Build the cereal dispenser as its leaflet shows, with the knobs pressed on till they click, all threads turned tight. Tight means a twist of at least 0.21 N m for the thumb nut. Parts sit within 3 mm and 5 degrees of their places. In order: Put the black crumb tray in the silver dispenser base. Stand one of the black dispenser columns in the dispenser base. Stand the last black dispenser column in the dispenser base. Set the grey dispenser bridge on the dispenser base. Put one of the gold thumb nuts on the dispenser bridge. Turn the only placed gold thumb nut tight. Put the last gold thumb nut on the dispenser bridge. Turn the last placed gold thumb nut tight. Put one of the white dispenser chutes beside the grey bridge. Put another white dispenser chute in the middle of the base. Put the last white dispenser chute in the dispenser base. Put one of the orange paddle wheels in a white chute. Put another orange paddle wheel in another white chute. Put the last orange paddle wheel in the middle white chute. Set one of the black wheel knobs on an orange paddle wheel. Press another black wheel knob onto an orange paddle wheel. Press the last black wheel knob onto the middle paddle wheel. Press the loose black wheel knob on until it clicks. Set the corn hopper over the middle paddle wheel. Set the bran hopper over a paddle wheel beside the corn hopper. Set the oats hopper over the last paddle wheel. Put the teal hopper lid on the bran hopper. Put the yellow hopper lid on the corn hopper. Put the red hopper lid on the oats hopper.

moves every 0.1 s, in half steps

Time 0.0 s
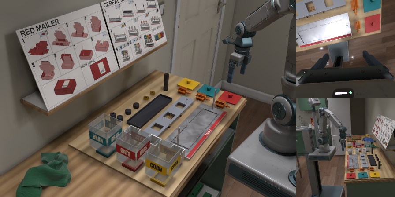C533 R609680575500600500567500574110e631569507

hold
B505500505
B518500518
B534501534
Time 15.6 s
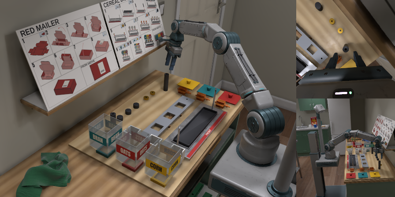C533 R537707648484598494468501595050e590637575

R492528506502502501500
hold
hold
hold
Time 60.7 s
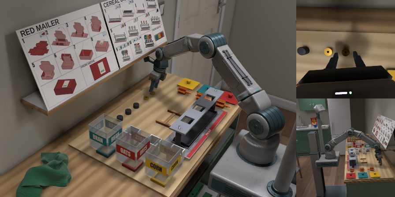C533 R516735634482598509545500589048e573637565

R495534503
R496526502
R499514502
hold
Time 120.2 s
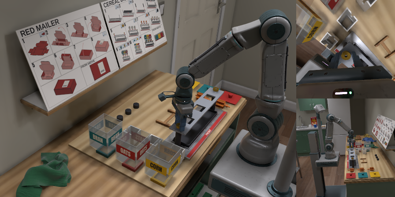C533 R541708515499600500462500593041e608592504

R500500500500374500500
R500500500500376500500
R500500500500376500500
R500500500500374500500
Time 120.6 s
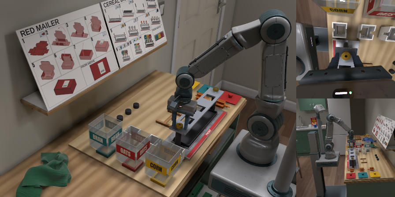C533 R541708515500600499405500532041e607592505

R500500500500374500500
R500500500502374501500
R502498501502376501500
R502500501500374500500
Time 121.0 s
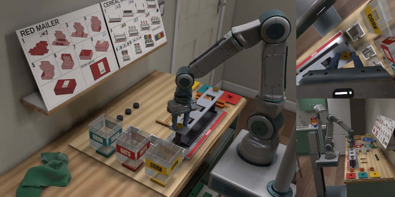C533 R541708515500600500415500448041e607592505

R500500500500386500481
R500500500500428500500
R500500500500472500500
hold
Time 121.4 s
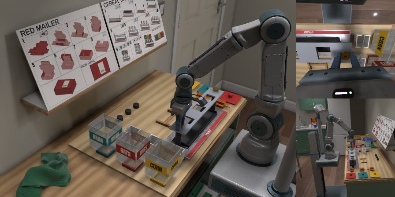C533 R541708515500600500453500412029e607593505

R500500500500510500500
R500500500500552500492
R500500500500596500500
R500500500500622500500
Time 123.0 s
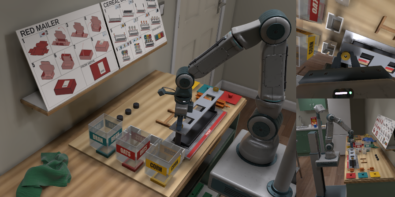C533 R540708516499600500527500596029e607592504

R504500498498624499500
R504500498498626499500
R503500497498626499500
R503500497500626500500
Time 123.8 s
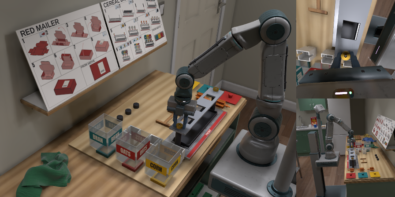C533 R541708516500600501591500457029e607592504

R501500496500624500500
R500500497499626502500
R500500497499616502500
R500500497500574500500
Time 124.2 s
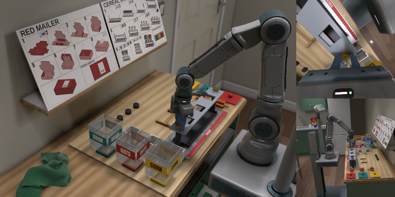C533 R541708516500600500528500404028e607592504

hold
hold
R500498497500500500513
hold
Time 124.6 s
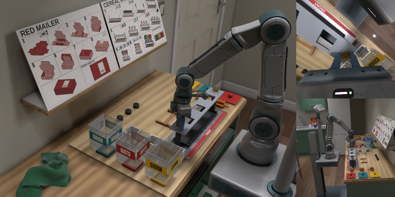C533 R541708516500600500515500401037e607592503

hold
hold
hold
R500500500500468500500
R500500500500422500500
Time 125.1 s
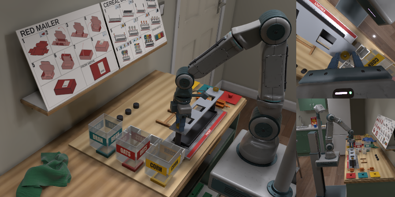C533 R541708515500600500522500402041e607592503

R500500500500388500500
R500500500500378500500
R500500500500376500500
R502500501500374500500
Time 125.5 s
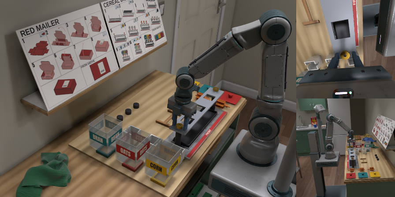C533 R541708515500600501585500448041e607592503

R502500501500374500500
R500500500500374500500
R500500500500374500500
R500500500500374500500
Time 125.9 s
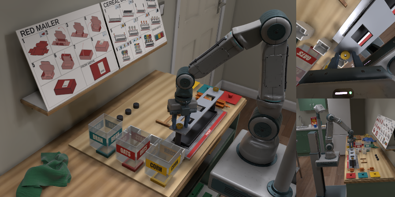C533 R541708515499600500595500532041e607592504

R500500500500376500500
R500500500501376498500
R500500500501374498500
R500500500500374500500
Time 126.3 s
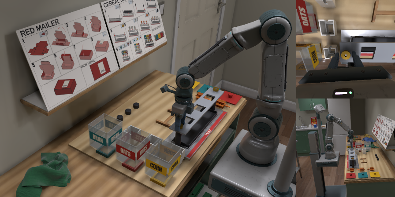C533 R541708515500600500537500593041e607592504

R500500500500376500500
R500500500500376500500
R500500500500374500500
R499500502500374500500
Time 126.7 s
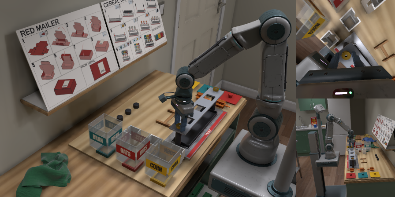C533 R541708515500600500454500589041e607592504

R502500501500374500500
R500500500500374500500
R500500500500376500500
R500500500502376501500
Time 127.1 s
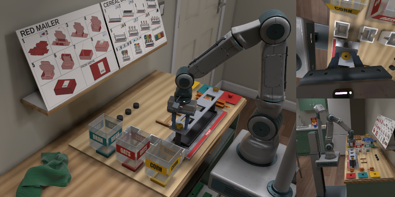C533 R541708515500600499402500522041e607593504

R500500500502374501500e503500508
R500500500500374500500
R500500503500374500500
R500500500500374500480
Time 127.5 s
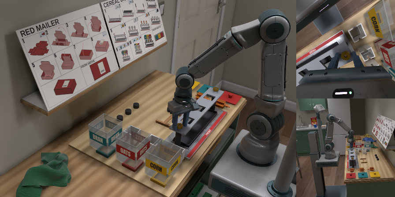C533 R541708516500600500420500440041e607593506

R501498498500404500500
R500500500500452500500
hold
hold
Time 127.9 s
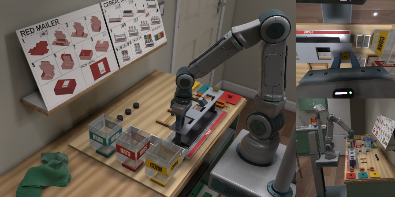C533 R541708515500600500453500412029e607593506

R500500500500530500492
R500500500500576500500
R500500500500612500500
R500500500500624500500
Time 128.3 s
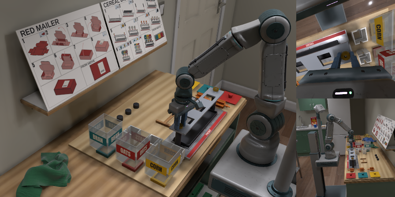C533 R541708515500600500420500440028e607593506

R500500500500626500500
R500500500500626500500
R502500501500626500500
R502500501500626500500
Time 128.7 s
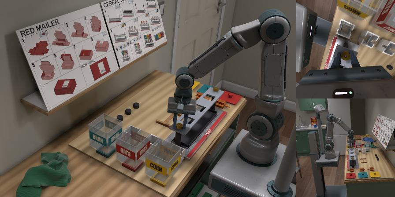C533 R540708515500600500403500522028e607593505

R502500501500626500500
R503500500500626500500
R503500500500624500500
R504500501500624500500
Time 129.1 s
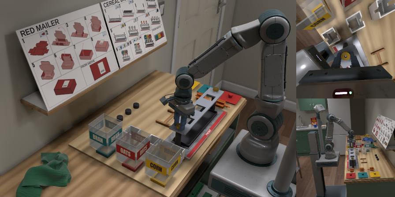C533 R540708515500600500454500589028e607593505

R504500501500626500500
R504500498500626500500
R504500498498626499500
R504500498498626499500
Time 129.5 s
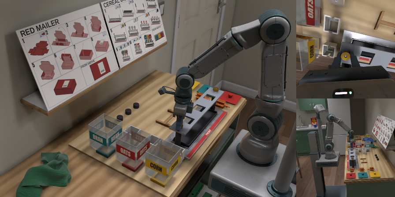C533 R540708516499600500538500593028e607592505

R504500498498626499500
R504500498498624499500
R504500495498624499500
R504500495500626500500
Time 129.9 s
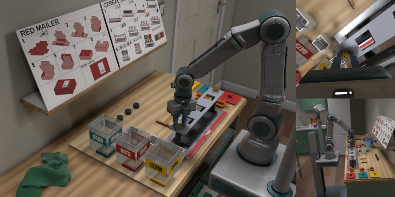C533 R540708516500600501595500531028e607593504

R502500494500626500500
R501500496499626502500
R501500496499624502500
R501500496499624502500
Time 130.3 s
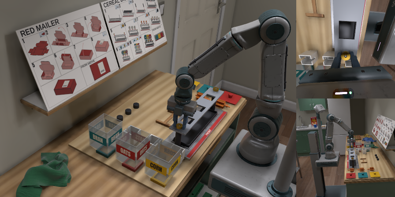C533 R541708516500600501585500448028e607593504

R501500496499626502500
R498500496499626502500
R500500497500596500500
R500500497500548500500
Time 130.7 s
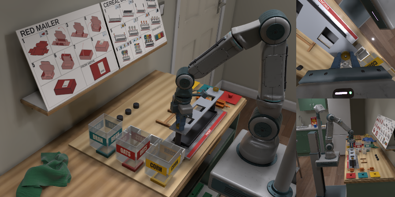C533 R541708516500600501521500402028e607592504

R500500497500514500500
hold
hold
R498500499500498500513
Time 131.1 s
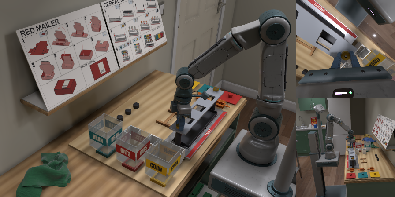C533 R541708516500600501515500401028e607592504

hold
hold
hold
R500500500500488500500
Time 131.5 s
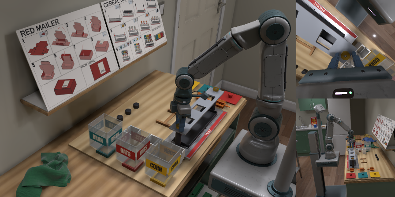C533 R541708515500600501515500401041e607593504

R500500500500448500500
R500500500500404500500
R500498500500380500500
R500498500500374500500
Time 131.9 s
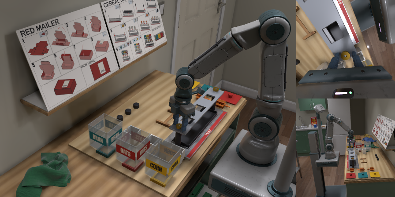C533 R541708515500600501564500423041e607592504

R500500500500374500500
R500500500500374500500
R500500500500376500500
R500500500500374500500
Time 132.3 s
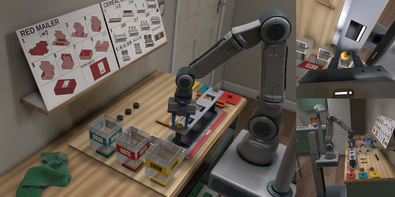C533 R540708515500600500600500499041e607592504

R501500498500374500500
R502500501501374498500
R502500501501376498500
R500500500500374500500
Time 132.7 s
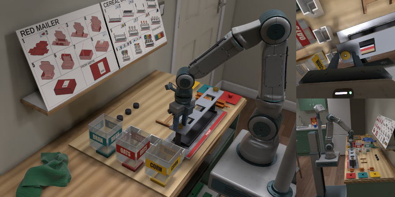C533 R541708515500600500565500576041e607592504

R500500500500374500500
R500500500500374500500
R500500500500374500500
R500500500500374500500
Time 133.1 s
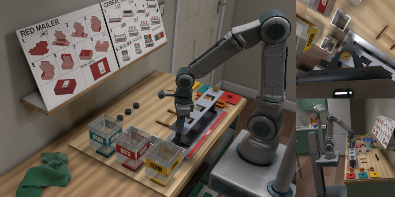C533 R541708515500600500484500599041e607592504

R500500500500376500500
R500500500500376500500
R500500500500374500500
R500500500502374501500
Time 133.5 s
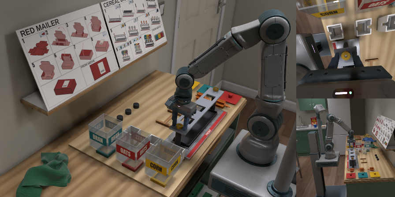C533 R541708515500600499414501552041e607593505

R500500500502374501500
R500500500500374500500
R502500501500374500500
R500500500500374500500
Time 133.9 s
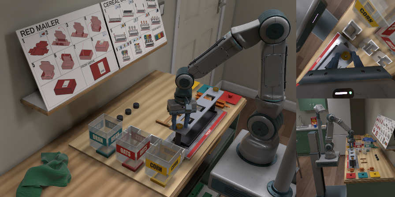C533 R541708515500600500405500468041e607593505

R500500500500376500500
R500500500500386500480
R502500501500428500500
R500498500502470501500
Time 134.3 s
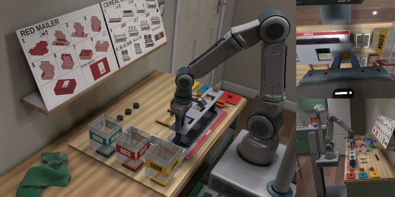C533 R541708515501600500451500413029e607593505

hold
R500498500500510500492
R500498500500554500500
R500500500500598500500
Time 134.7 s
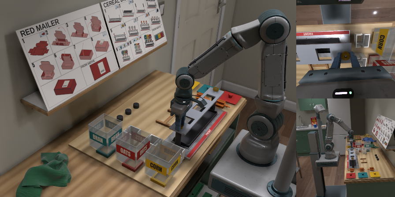C533 R541708515500600500442500419028e607593505

R500500500500622500500
R500500500500624500500
R500500500500624500500
R502500501500626500500
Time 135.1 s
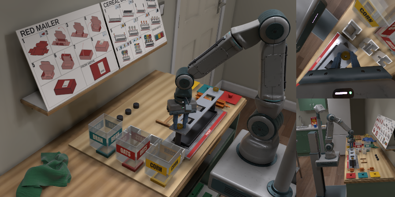C533 R540709515500600500401500489028e607593505

R502500501500626500500
R502498501500626500500
R502498501500626500500
R503498500500626500500
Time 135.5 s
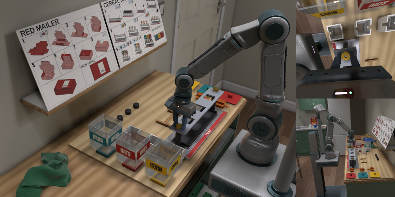C533 R540709515500600500428500569028e607593505

R503498500500626500500
R503498500500626500500
R503498500500626500500
R503500500500626500500
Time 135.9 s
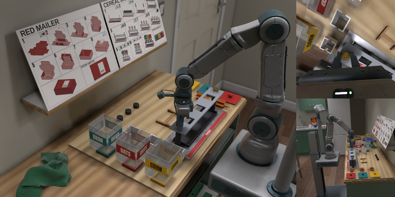C533 R540709516500600500506500600028e607593504

R504500498500626500500
R504500498500626500500
R504500498498626499500
R504500498498626499500
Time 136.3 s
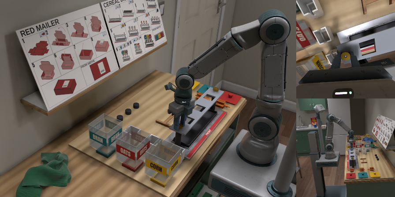C533 R540709516500600501580500560028e607593504

R503500497497626500500
R503500497500624500500
R503500497500624500500
R501500496500626500500
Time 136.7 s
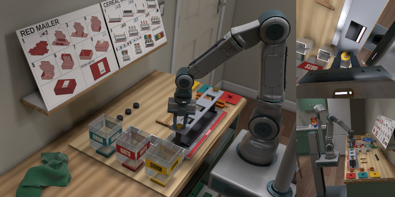C533 R541709516500600501598500478028e606593504

R501500496499626502500
R500498497499626502500
R500498497499626502500
R500498497500614500500
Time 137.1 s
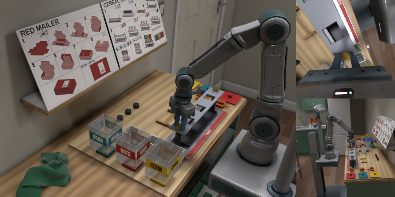C533 R541709516500600500546500411028e606593504

R500498497500572500500
R500498497500530500500
hold
hold
